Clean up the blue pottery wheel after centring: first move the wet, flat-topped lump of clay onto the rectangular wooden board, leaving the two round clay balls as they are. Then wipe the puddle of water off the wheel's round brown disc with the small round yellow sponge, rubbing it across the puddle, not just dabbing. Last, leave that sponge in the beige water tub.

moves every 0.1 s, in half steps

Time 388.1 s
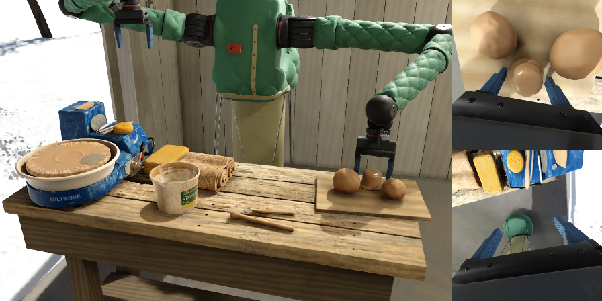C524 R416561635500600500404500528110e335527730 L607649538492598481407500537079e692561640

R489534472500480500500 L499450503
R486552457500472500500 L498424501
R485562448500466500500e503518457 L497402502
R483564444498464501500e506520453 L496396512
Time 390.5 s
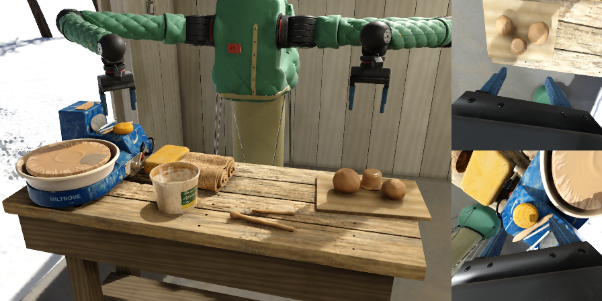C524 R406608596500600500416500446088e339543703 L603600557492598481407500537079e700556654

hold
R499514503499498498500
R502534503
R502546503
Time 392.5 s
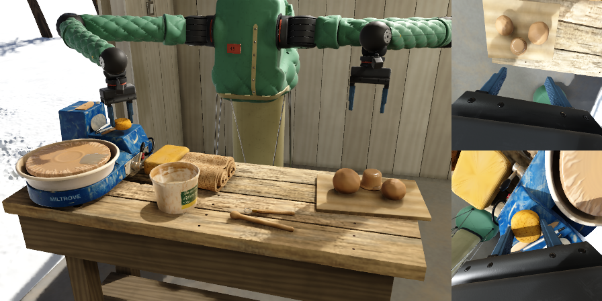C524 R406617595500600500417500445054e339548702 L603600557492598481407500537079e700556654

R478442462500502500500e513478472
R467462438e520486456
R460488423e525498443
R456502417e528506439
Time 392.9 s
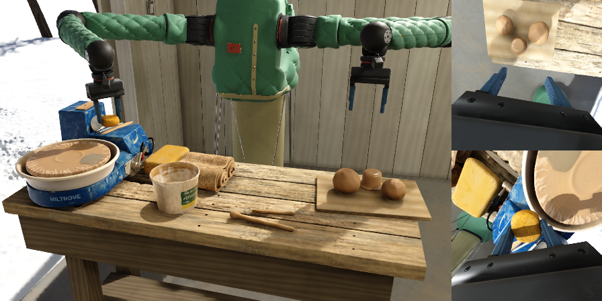C524 R399611580500600500416500446054e342544695 L603600557492598481407500537079e700556654

R453500416e532506434
R453500416e533510436
R455502419e536510434
R459514422e539512432
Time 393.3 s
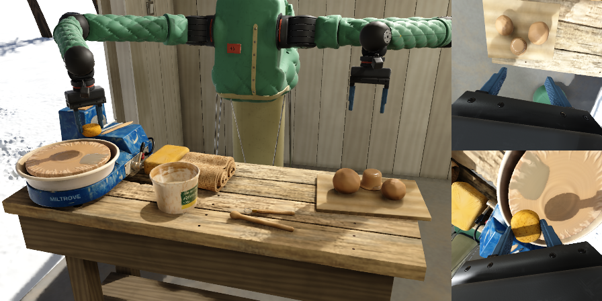C524 R389612562501600500416501446054e348545684 L603600557492598481407500537079e700556654

R461524425
R469528444
R478526466
R489514486
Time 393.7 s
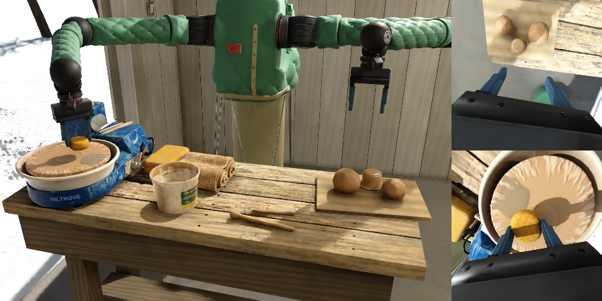C524 R383618551500600500416501445054e353549674 L603600557492598481407500537079e700556654

hold
hold
R499498503
hold
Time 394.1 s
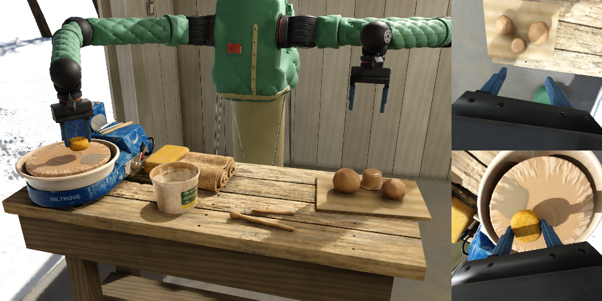C524 R383618550500600500416500446054e354549674 L604600557492598481407500537079e700556654

R498502501
R499514503
R499528503
R499534503
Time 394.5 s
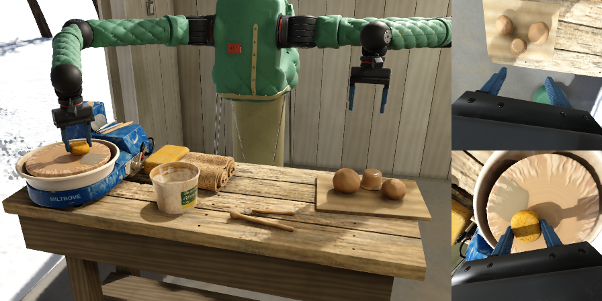C524 R383623550500600500416500446054e354551673 L603600557492598481407500537079e700556654

R507532503500498500500e513516480
R544518510e515508479
R584504515e519502474
R592498517e518502476
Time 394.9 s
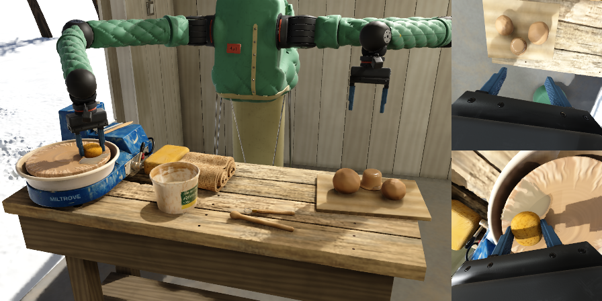C524 R395626552500600500417500445054e355551672 L603600557492598481407500537079e700556654

R571498514e519504474
R512500504
R452500493
R413500487
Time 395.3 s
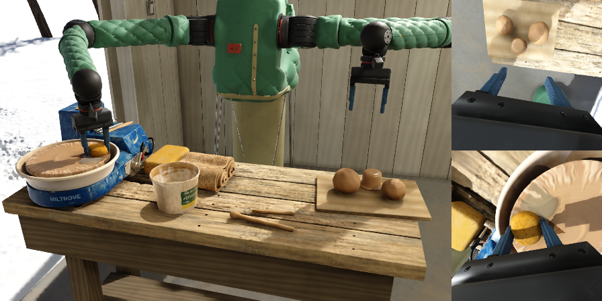C524 R394626551500600500417500445054e355552671 L604600557492598481407500537079e700556654

R405498485e502512496
R436498489
R486498493
R543498493
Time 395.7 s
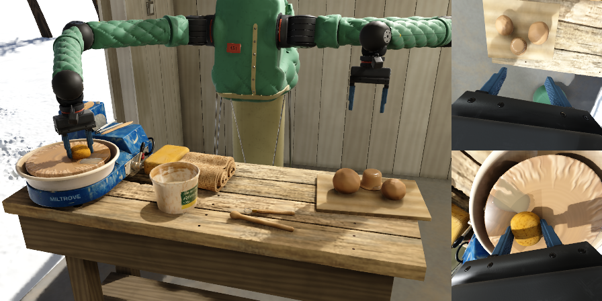C524 R385626549500600500417500445054e355552672 L603600557492598481407500537079e700556654

R583498492e532500458
R590500492
R572498494 L499496503
R512498500
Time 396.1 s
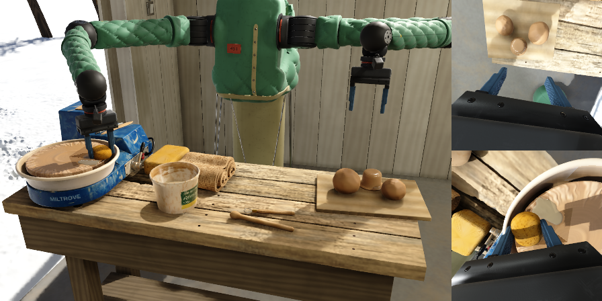C524 R401626547500600500417500445054e359551666 L604600557492598481407500537079e700556654

R450498504
R410498508e490510511 L495494503
R400500507e490508514
R436498503
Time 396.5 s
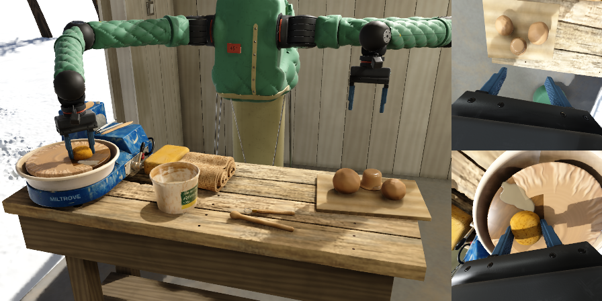C524 R384626547500600500417500445054e356552670 L603600557492598481407500536079e700556654

R486498497 L501498502
R541500483
R580498472 L502498503
R590498470e549504443
